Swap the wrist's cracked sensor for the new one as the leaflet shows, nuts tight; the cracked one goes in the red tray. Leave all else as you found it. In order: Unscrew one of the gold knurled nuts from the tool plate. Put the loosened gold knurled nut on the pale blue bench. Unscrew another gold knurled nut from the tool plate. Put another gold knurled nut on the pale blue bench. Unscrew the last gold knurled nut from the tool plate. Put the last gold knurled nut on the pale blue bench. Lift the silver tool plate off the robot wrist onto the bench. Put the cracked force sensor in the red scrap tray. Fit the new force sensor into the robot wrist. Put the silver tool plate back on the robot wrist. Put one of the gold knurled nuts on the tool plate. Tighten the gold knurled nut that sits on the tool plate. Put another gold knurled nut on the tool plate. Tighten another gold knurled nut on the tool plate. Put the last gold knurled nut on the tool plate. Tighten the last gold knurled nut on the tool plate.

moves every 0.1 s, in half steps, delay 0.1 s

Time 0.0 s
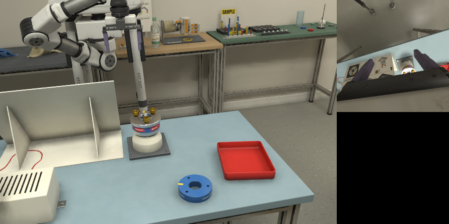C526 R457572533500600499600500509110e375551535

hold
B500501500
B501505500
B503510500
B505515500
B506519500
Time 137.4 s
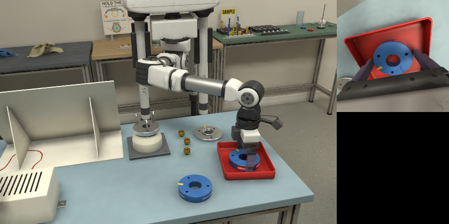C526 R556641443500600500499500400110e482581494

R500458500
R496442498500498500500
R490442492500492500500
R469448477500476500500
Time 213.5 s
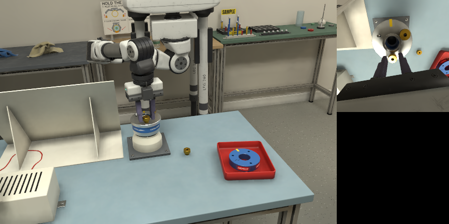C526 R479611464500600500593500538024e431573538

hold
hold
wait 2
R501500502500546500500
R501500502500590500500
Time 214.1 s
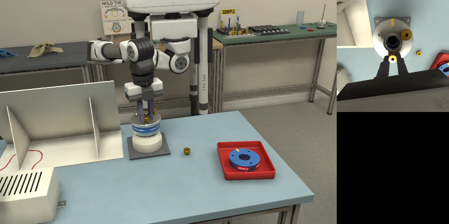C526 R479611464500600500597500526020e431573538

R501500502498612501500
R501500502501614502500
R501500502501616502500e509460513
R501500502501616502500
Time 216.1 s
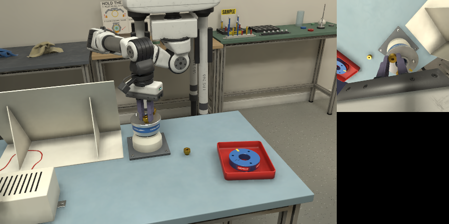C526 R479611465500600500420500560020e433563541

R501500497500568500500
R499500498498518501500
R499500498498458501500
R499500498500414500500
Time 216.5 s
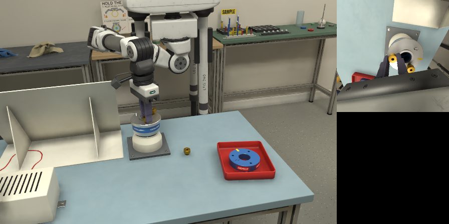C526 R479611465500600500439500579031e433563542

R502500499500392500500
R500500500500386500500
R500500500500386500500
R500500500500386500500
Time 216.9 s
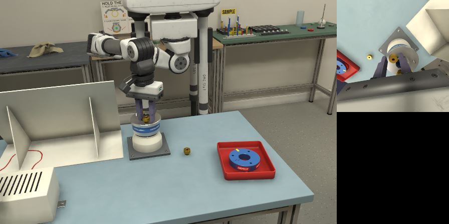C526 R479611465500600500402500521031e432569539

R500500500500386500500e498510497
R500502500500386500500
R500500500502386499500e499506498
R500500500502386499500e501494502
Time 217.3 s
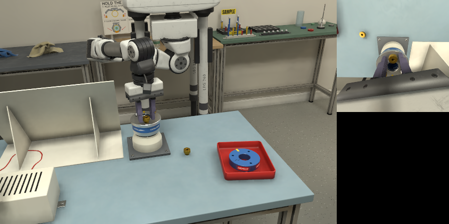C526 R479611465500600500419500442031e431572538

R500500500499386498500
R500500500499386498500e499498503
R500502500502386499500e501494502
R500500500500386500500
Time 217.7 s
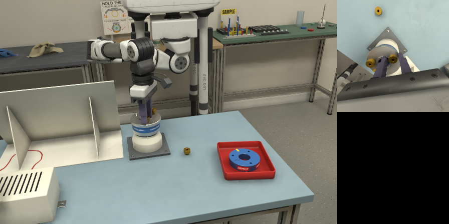C526 R479611464500600500488500401031e431571538

R500500500500384500500e499498503
R500500500500384500500e501496502
R500498500500386500500e500502500
R500500500502386499500e500498500
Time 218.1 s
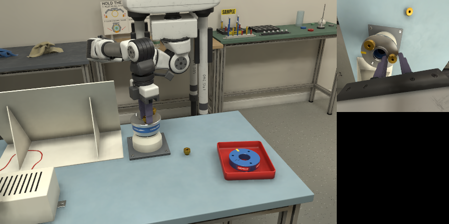C526 R479611465500600500566500425031e431572538

R500500500502386499500
R500500500500386500500
R500502500499386498500e497526492
R500500500500394500478e499508498
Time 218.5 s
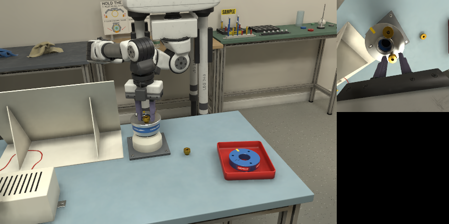C526 R479611465500600500600500509031e431575537

R500500500500434500500
R500500500500476500500
hold
hold
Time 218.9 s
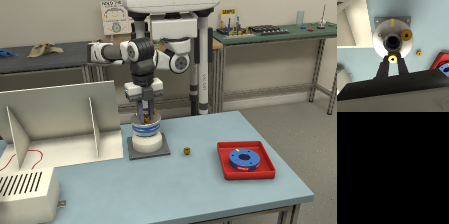C526 R479611465500600500593500538021e431575537

hold
hold
R500500500500546500500
R500500500500590500500e504470509
R500500500500612500500
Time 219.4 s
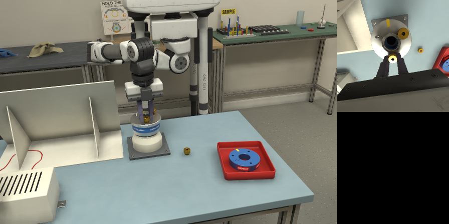C526 R479611465500600500600500507021e431573538

R500500500500614500500
R500500500500614500500
R500500500500614500500
R502500499501614502500
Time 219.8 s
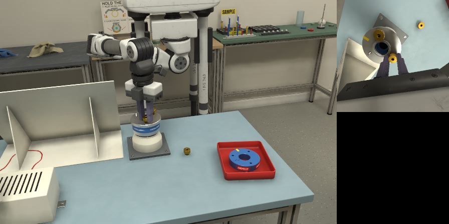C526 R478611465500600500572500431021e432566541

R502500499501614502500e507484503
R502500499500614500500
R502500499500614500500e500500500
R502500499501614502500e499502498
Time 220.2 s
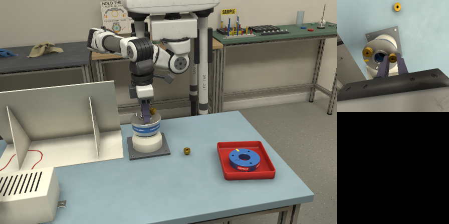C526 R478611465500600500497500400021e433563542

R502500499501614502500e502498499
R502500499500614500500e501502497
R502500499500614500500
R502500499500614500500e501502497
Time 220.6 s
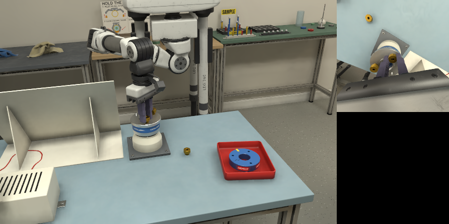C526 R479612465500600500424500435021e433562542

R502500499500614500500e501502497
R502500499501614502500e498510494
R501500497501614502500e501500497
R501500497498614501500e501502497
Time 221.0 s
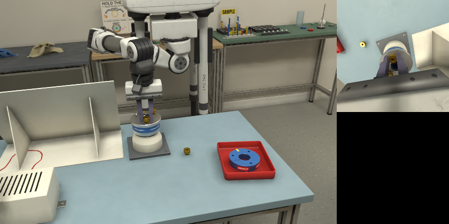C526 R479612465500600501403500522021e433563541

R501500497498616501500e500500500
R501500497498616501500e503494501
R502500499501606502510e501502497
R502500499500566500500
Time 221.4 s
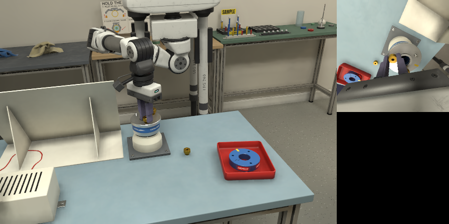C526 R479612465500600500441500581021e433563541

R502500499500516500500
R502500499500458500500
R502500499500412500500
R499500498500390500500
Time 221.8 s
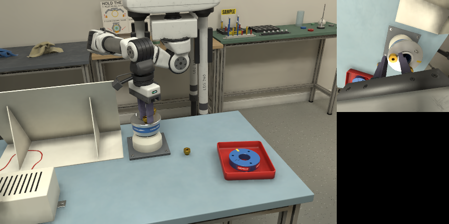C526 R479612465500600500425500567031e433566540

R498500501500386500500
R498500501500386500500
R500500500500386500500e497518495
R500500500499386498500e499506498
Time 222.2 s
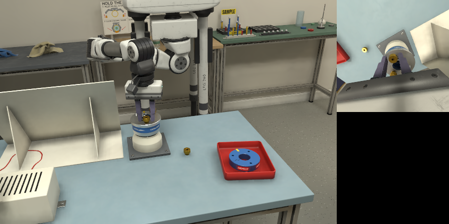C526 R479612465500600500401500490031e431572538

R500500500499386498500
R500500500500386500500e499496503
R500502500500386500500
R500500500502386499500e501502497
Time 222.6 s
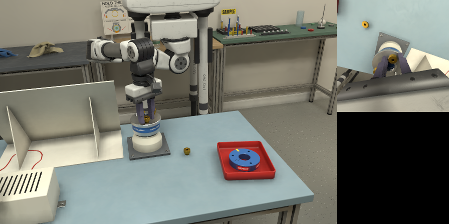C526 R479611465500600500441499420031e431572538

R500500500502386499500e501494502
R500500500500386500500
R501500502499386498500e499498503
R500500500501386497500e501494502
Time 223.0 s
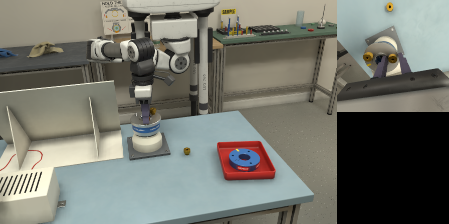C526 R479612465500600500520500402031e431572538

R500500500500386500500
R500500500500386500500e500500500
R500500500500386500500e501496502
R500498500500386500500e500500500
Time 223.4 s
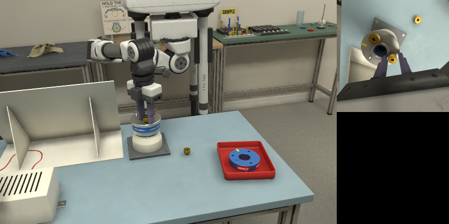C526 R479611465500600500591500458031e431572538

R500500500502384499500e501494502
R500500500502384499500
R500500500500394500478
R500502500499434498500
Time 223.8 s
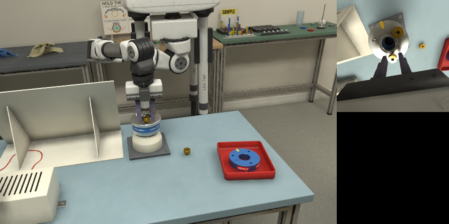C526 R479611465500600500596500527031e431574538

R500500500500476500500
R500500500
hold
hold
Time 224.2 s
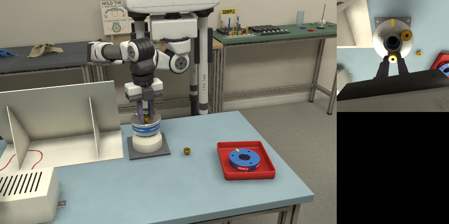C526 R479611465499600500593500537021e431574537

hold
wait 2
R500500500500544500500
R500502500500588500500
R500502500500608500500e504464514
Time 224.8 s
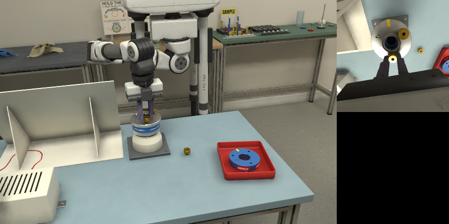C526 R479611465500600500600500508021e431572538

R502502499500610500500
R502502499500612500500
R502500499500612500500
R502500499501612502500
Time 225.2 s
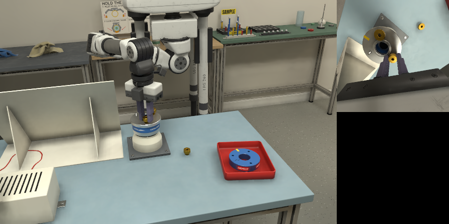C526 R479611465500600500574500433021e433565541

R502500499501612502500e504490502
R502500499499610503500
R502500499499610503500e500500500
R502500499501612502500e499504498
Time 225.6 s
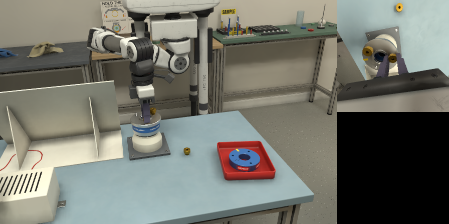C526 R479612465500600500503500400021e433563542

R502500499500612500500e496510498
R502500499500610500500e499504498
R502500499500610500500e502498499
R502500499500612500500e501502497
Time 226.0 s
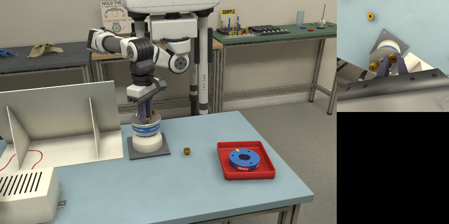C526 R479612465500600500429500429021e433563541

R502500499500612500500
R502500499501612502500e499504498
R500500500501612502500
R500500500500612500500e499504498
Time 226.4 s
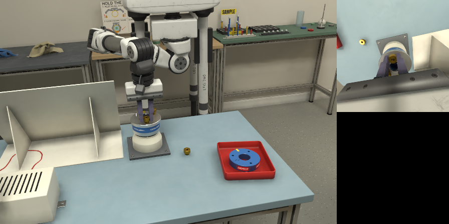C526 R479612464500600500400500502021e433563541

R500500500500614500500e497504499
R502500499500614500500e500498500
R502502499501608502500e499504498
R503500501500568500500
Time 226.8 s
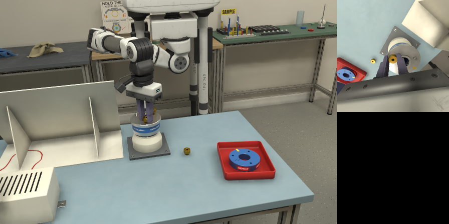C526 R479612465500600500436500577021e433563541

R502500499500526500500
hold
hold
R502500499500516500500
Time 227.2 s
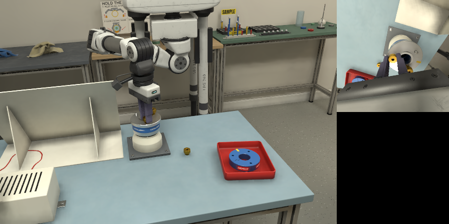C526 R479612465500600500440500580021e433564541

R502500499500528500500
R502500499500522500500
R502500499500510500500
hold
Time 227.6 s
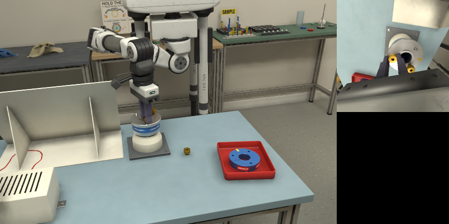C526 R479612465500600500450500586021e433562541

hold
R499500498498502501521
hold
hold
hold
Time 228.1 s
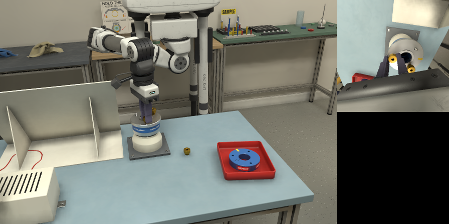C526 R479612465500600500450500587022e433562542

hold
hold
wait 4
R500502500
hold
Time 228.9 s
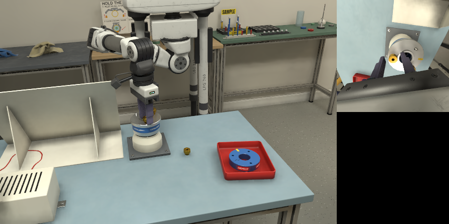C526 R479612465500600500451500587042e433562542

hold
hold
R500484500
R502468499502498499500
